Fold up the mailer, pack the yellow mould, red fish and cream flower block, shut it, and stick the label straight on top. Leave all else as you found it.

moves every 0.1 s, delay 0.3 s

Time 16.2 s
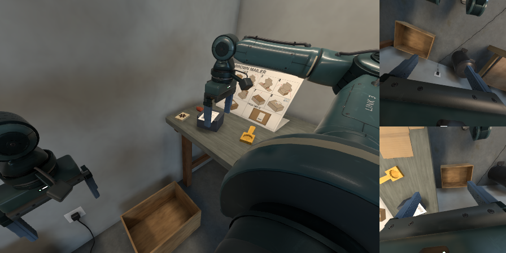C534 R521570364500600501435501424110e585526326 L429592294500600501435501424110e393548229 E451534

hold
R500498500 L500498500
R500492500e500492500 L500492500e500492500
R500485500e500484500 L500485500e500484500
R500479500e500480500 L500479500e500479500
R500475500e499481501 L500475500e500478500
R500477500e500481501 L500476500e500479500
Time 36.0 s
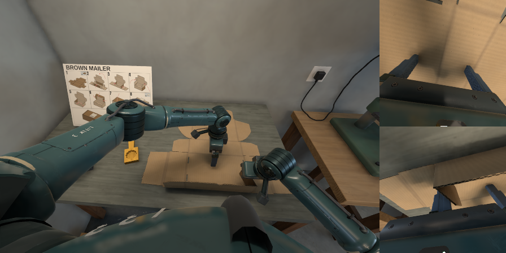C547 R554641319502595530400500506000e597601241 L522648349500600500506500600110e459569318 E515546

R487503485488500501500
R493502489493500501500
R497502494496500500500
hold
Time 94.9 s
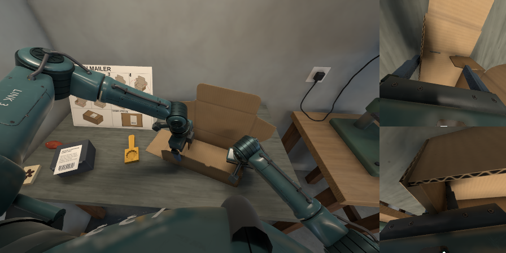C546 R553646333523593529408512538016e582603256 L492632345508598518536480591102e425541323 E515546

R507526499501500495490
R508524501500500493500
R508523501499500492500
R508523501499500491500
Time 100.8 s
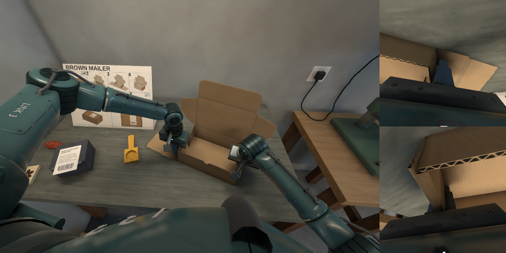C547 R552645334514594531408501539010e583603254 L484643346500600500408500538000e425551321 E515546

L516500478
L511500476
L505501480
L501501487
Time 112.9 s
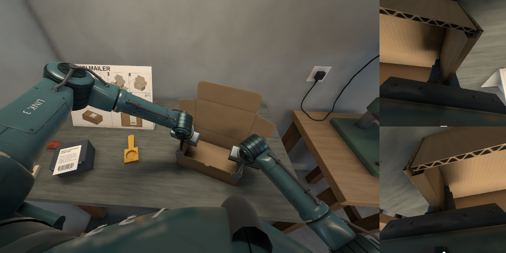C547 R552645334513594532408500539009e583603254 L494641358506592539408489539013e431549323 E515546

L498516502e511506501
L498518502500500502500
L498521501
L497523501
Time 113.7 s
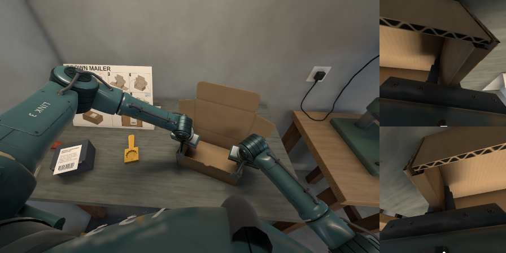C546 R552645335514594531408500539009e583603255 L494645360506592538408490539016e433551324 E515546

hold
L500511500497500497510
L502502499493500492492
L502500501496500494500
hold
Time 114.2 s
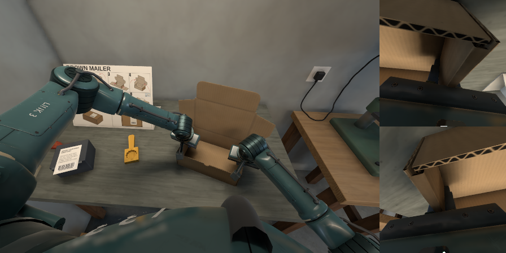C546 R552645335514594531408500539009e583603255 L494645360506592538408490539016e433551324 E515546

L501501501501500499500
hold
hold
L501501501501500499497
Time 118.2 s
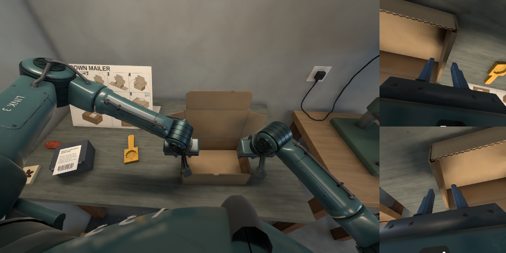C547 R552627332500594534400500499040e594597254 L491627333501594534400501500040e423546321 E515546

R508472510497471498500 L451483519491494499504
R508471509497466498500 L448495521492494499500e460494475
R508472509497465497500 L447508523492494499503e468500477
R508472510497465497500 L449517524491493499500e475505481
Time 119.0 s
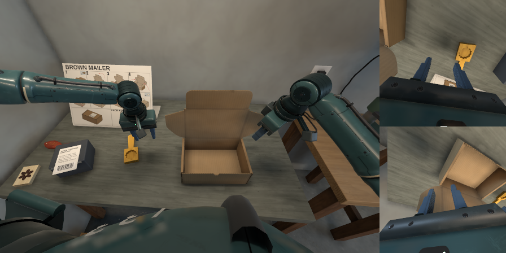C547 R558602338484596521426502433037e601581266 L452620347499599512401501483055e393538305 E515546

R510482522497466497500e491461524 L475511512496497500500
R511487526497469497500 L488505505
R509494524498475498500 L497501501500500500503
R505503517500487499500
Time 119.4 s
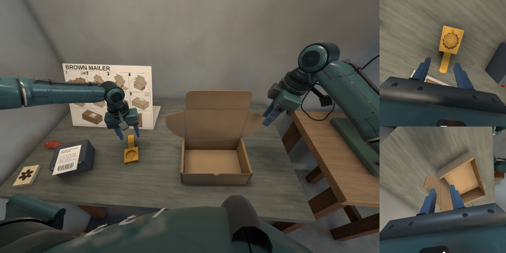C547 R562591345481598506471500404032e600566276 L433629355500600501403500475055e391541302 E515546

R502508509501497499497
R501506503501500499497
R500503501
hold
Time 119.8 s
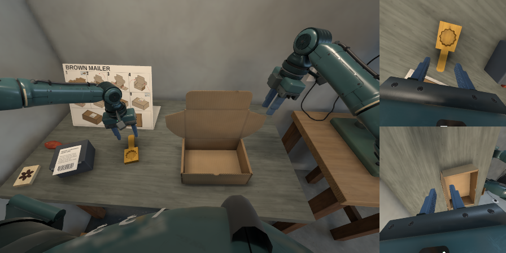C547 R565590354482598497501498400032e592555285 L431630356500600500403500475058e391542302 E515546

hold
hold
hold
hold
hold
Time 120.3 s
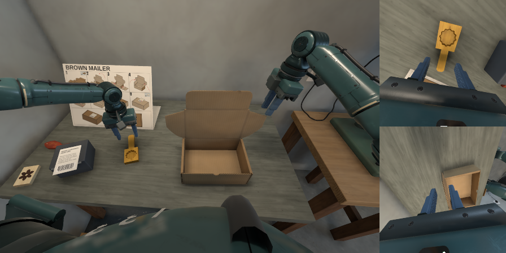C547 R565591355483598498500498400029e591556285 L431630356500600500403500475058e390542302 E515546

R500499499
hold
R500499500
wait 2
L498518500500500500497
L496535501
L497537500
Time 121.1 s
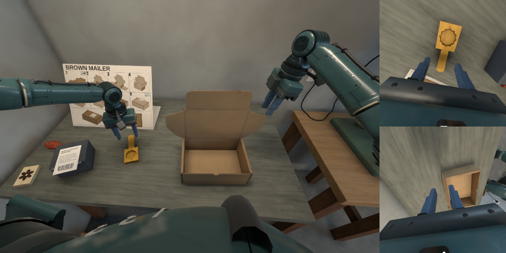C547 R565591354483598498500498400029e591556285 L431630356500600500403500475058e390542302 E515546

L499529500500500500486
L500520500
L500512500500500500480
L501506500
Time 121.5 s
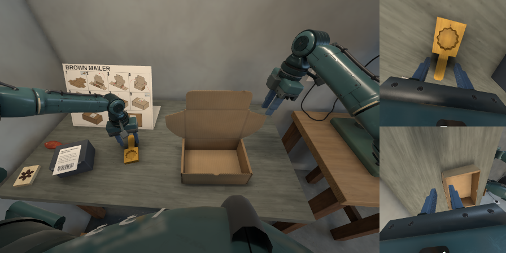C547 R565591354483598498500498400029e591556285 L430643356500600500403500475051e393547305 E515546

L500503500
hold
L500500500
L500500500500500500486
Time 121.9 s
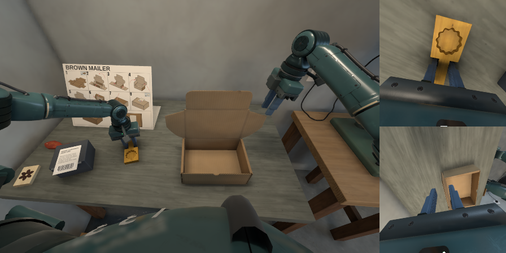C547 R565591354483598498500498400029e591556285 L430648356500600500403500475027e395550306 E515546

L500499500
hold
hold
hold
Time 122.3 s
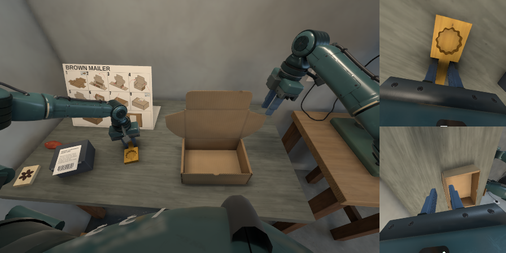C547 R565591354483598498500498400029e591556285 L430648356500600500403500475023e395550306 E515546

hold
L500498500
L500492500
L500485500
L500473500
L500463500
L500458500e490481493
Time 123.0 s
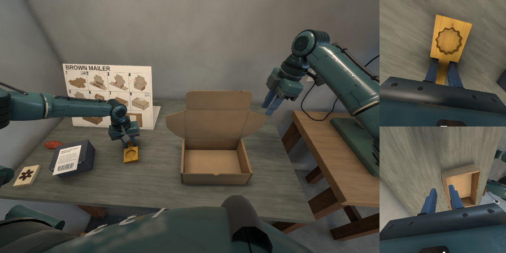C547 R565591354483598498500498400029e591556285 L430646356500600500403500475023e395549306 E515546

L500459500
L500474500
hold
hold
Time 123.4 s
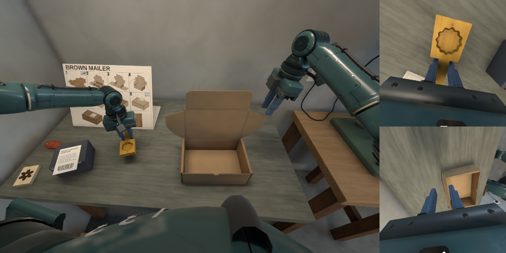C547 R565591354483598498500498400029e591556285 L430631356500600500403500475023e390542302 E515546

L501501500
L503500498500501500500
L515499491500510500500
L528497483500521500500
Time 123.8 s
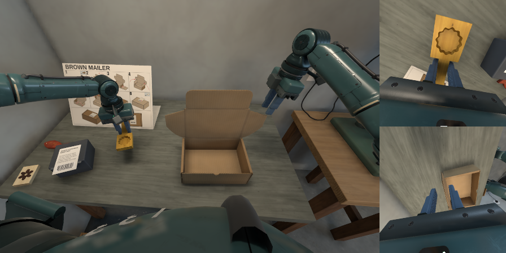C547 R565590354483598498500498400029e591555285 L430624356500600500403500475023e389540301 E515546

L540496476500531500500
L548496472500536500500
L550497469499537500500e519497516
L551496469499538500500e522496518
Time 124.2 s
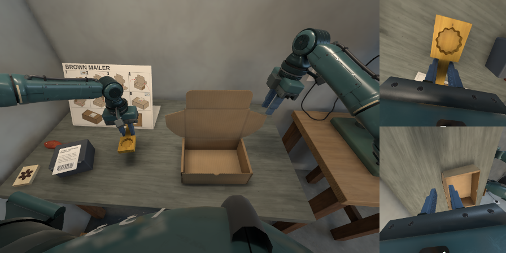C547 R565590354483598498500498400029e591555285 L437623352500600500400500491023e390540302 E515546

L552496471500538499500e528497520
L552497473499538499500e532497521
L554496479499538500500e540496523
L557495485500538500500
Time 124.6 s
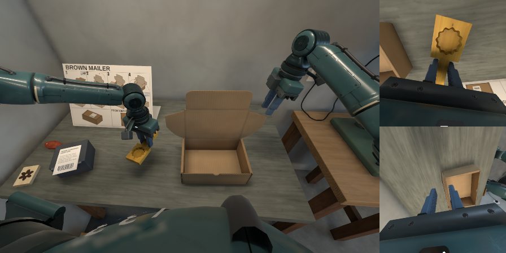C547 R565591354483598498500498400029e591556285 L459622339500600500411500546023e397539308 E515546

L558496488500538500500
L558497489500537499500
L558498490500529499500e553501511
L555503490500521500500e554504508
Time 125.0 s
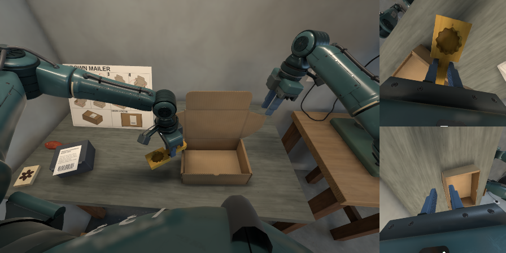C547 R565591354483599498500498400029e591556285 L483621330500600500453500588023e415539319 E515546

L541522493500511500500e544514503
Re500499500 L525540495500503499500e529525499
L510542498e515526498
L502536500
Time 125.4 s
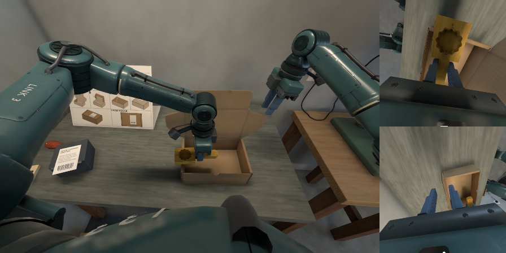C547 R565591354483599498500498400029e591556285 L509620326499600500497500600023e439539324 E515546

L499531501
L499525501
L499518500
L499512500
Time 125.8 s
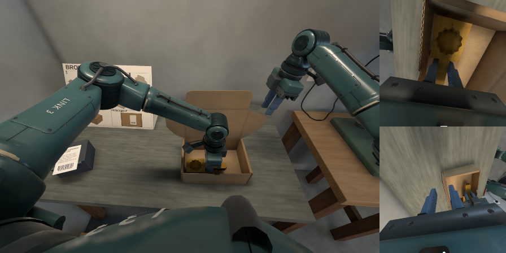C547 R565591354483599498500498400029e591556285 L516637324500600499500501600023e449550324 E515546

L499506500
L500502500501500500511
L500501500
L500500500
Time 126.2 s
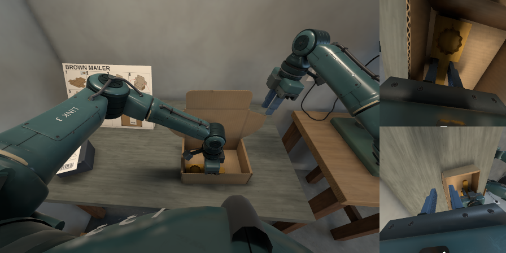C547 R565590354483598498500498400029e591556285 L516646325500600499499501600023e450555323 E515546

hold
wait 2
L500494500
L500485500
L500469501e494481503
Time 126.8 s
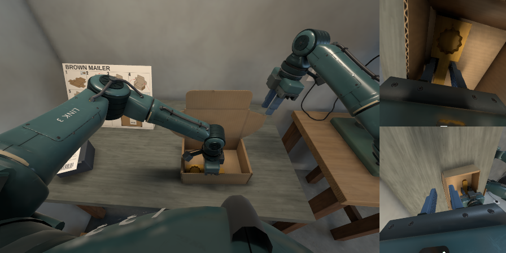C547 R565590354483598498500498400029e591556285 L516646324500600500499500600034e450556323 E515546

L500456500e492472504
L500451500e492471503
L496455500499500501503e490474503
L484471503e483481502
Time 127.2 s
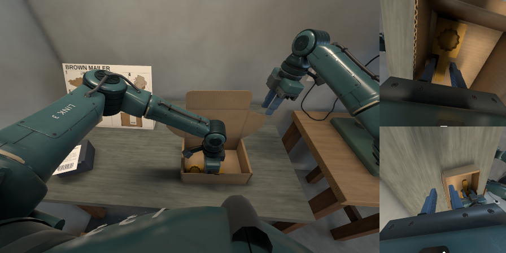C547 R565591354483598498500498400029e591556285 L516639325500600500499500600034e448552323 E515546

L467491504499501502500e472490499
L453498507500501503500
L445500508500501504505
L442499509500502504500
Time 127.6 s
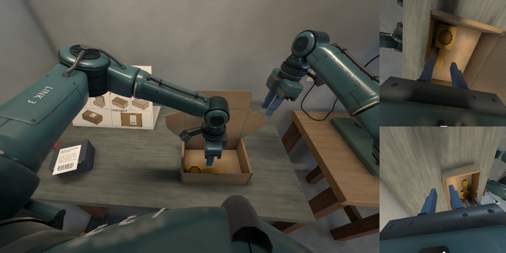C547 R565591354483598498500498400029e591556285 L512621325500600500500500600037e442540324 E515546

L442499509500502504500
L441499509500501504500e453493483
L441499509500501503505e457494480
L442498510500501503500e458497477
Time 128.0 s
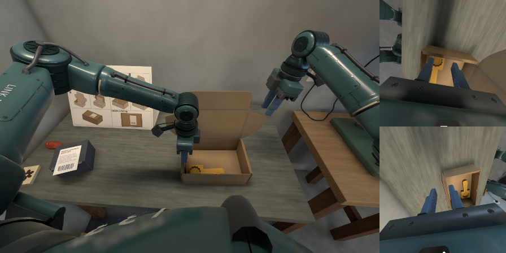C547 R565591354483598498500498400029e591556285 L489620328495600501502499600042e423538321 E515546

L442498509500501504503e460498475
L442499509500502504500e463498473
L442499509500502504503
L442499509500501504500
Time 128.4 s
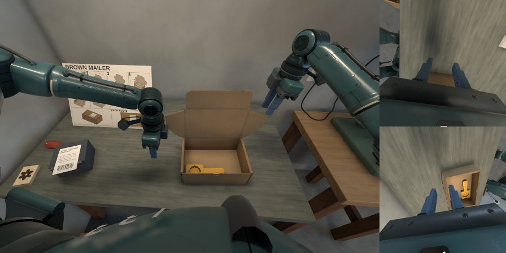C547 R565590354483598498500498400029e591556285 L463619332490600501504499600047e403535312 E515546

L442498509500501504503
L442499510500501504500
L442499510501501504503
L443500511501501504500
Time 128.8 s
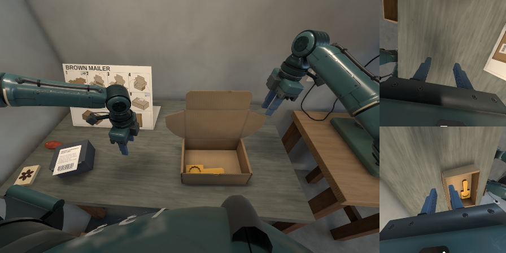C547 R565591354483598498500498400029e591556285 L437619336485599501506500600053e387536299 E515546

L443502512500501504503
L443505514500502504500
L443507515501502504503
L444509516501501504500
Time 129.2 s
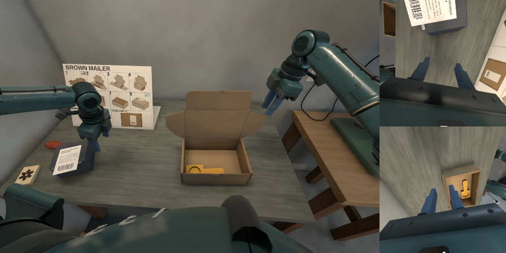C547 R565591354483598498500498400029e591556285 L411619340480598502508499600059e377538285 E515546

L444509517501501504500
L445509517501502504500
L445509517501502504505
L445510517501501504500
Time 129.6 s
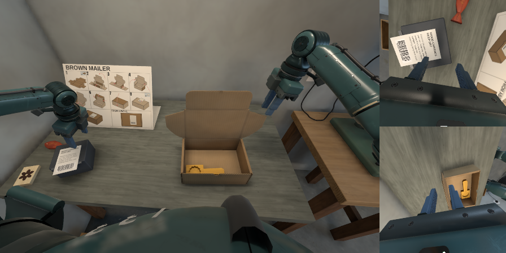C547 R565591354483598498500498400029e591556285 L385622346474597503510500600065e374540280 E515546

L447510517501501503500
L456507515501501503500
L468505512501501503500
L484503507
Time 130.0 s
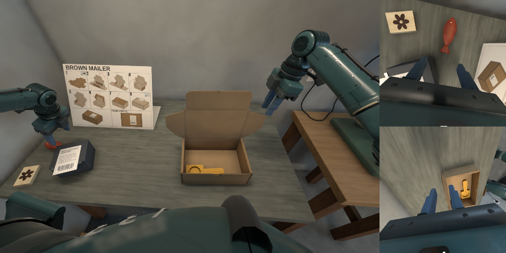C547 R565591354483598498500498400029e591556285 L360626353469595504512500599070e376542283 E515546

L496501503501500501503
hold
L501500501500500500500
hold
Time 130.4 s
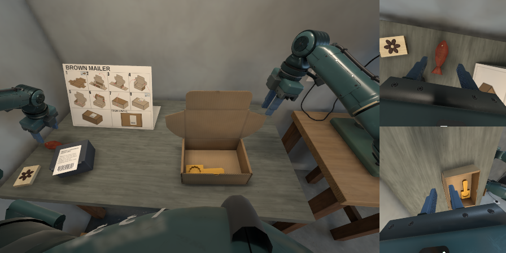C547 R565591354483598498500498400029e591556285 L345629357466594504513500599070e380544289 E515546

hold
hold
L494518498
L487535497
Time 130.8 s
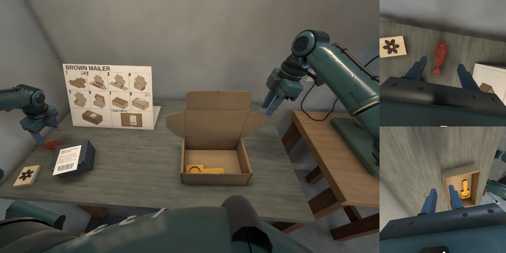C547 R565591354483598498500498400029e591556285 L345629357466594505513500599073e380544289 E515546

L488537499
L493529501500500500485
L497519501
L499512500501501500474
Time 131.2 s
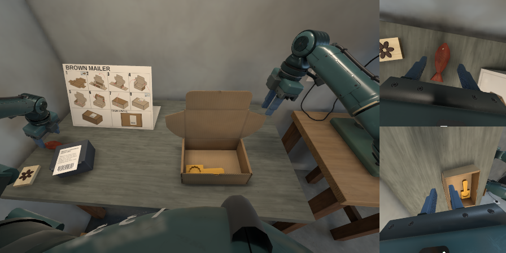C547 R565591354483598498500498400029e591556285 L342639356466594504513500599073e382548292 E515546

L500506500
L500503500500500500500
hold
hold
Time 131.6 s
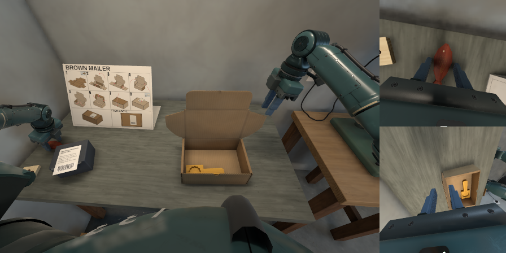C547 R565591354483598498500498400029e591556285 L340647356466594505514500599047e387556296 E515546

hold
L500499500500500500486
hold
hold
hold
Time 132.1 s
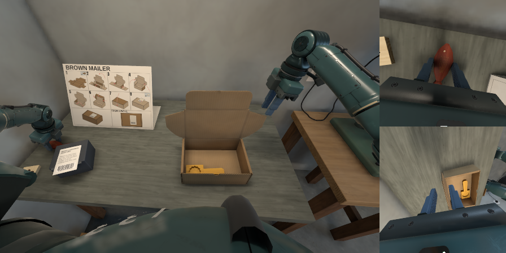C547 R565591354483598498500498400029e591556285 L340647357466594505514500599044e387556297 E515546

hold
L500499500
L500495500
L500489500
L502479499
L507468498e484475488
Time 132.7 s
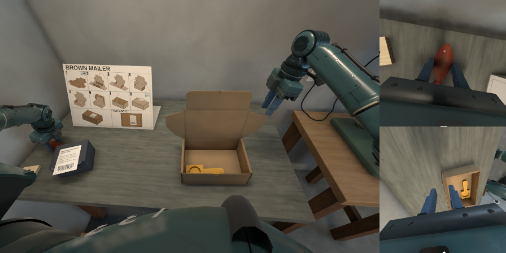C547 R565591354483598498500498400029e591556285 L340647356466594505514500599042e387556296 E515546

L511460498e483472483
L512457498
L509466498
L504484499
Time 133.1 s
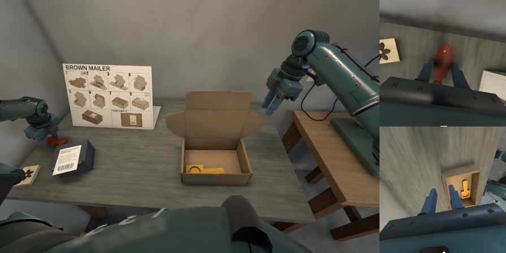C547 R565591354483598498500498400029e591556285 L342637356466594505514500599042e382548292 E515546

hold
hold
hold
L516499496501495499500
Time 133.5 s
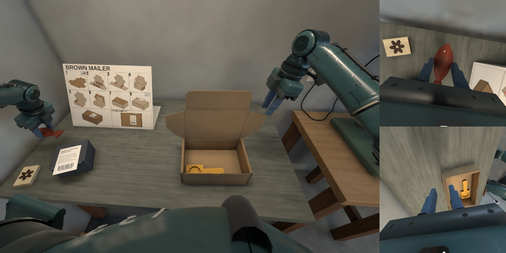C547 R565591354483598498500498400029e591556285 L346623356466594505514500599042e377542286 E515546

L534499492501489498500
L546498489502485498500
L553497487502483497500
L557497487502482496500
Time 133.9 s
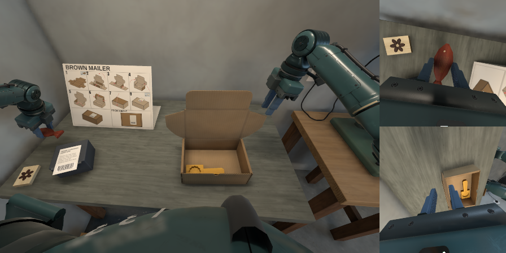C547 R565591354483598498500498400029e591556285 L349623355467594504511499599042e377542285 E515546

L558497486502482496500
L557498486502482496500e502497505
L557498486502482496500e504497509
L558497486502482496500e506498512
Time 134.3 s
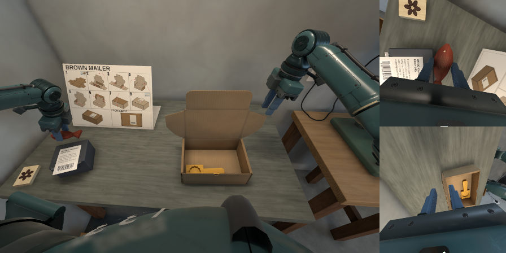C547 R565591354483598498500498400029e591556285 L371622350470595500486495599042e376541282 E515546

L558497487502482497500e507498514
L558497487502482497500e512498517
R500500500 L558497487503481496500e512497517
L557497487503481496500e514497519
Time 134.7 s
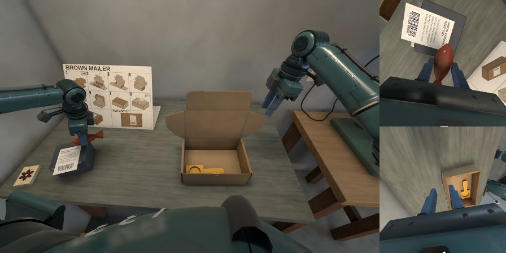C547 R565591354483598498500498400029e591556285 L397621345475597497459493591042e377540286 E515546

L557497487502482496500e517499522
L558497487502482496500e520499523
L557497488503482497500e524499525
L557497490503482497500e526499525
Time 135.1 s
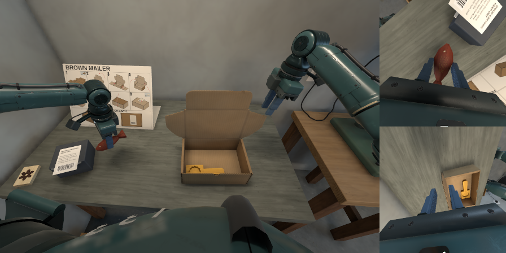C547 R565591354483599498500498400029e591556285 L422619339481598495435491576042e383539294 E515546

L558498492503482496500e531500526
L558498495503482496500
L558498497503482496500
L558498499503482496500
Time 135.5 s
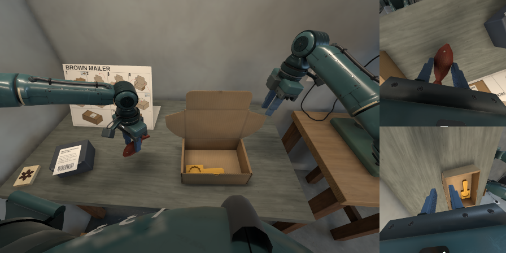C547 R565591354483599498500498400029e591556285 L448618334487599495417492555042e393539305 E515546

L559498499503482497500e543502521
L558498499503482497500e546501519
L558498500503482496500e545502515
L558498499502486497500
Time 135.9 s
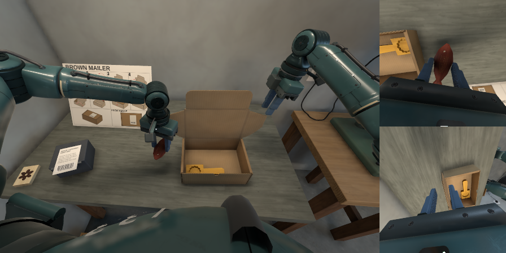C547 R565591354483599498500498400029e591556285 L474617333494600497405495530042e409540316 E515546

L558498499502490498500
L558498499
L557498499501499499500e552504500
L557500499e555503496
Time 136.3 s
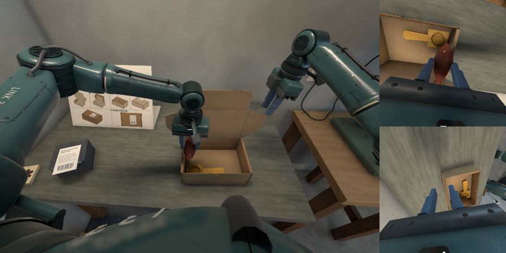C547 R565590354483599498500498400029e591556285 L501616333499600499400499504042e431541323 E515546

L554506499e554508492
L539524500e540518490
L522540501e526525490
L508542501e513524492
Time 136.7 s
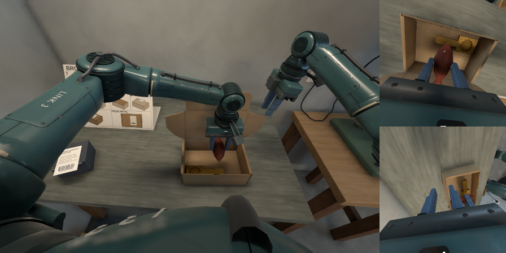C547 R565591354483599498500498400029e591556285 L526617333500600499400500499042e455544324 E515546

L501536501e505520494
L499530501e503516495
L499527501e504514495
L499525502
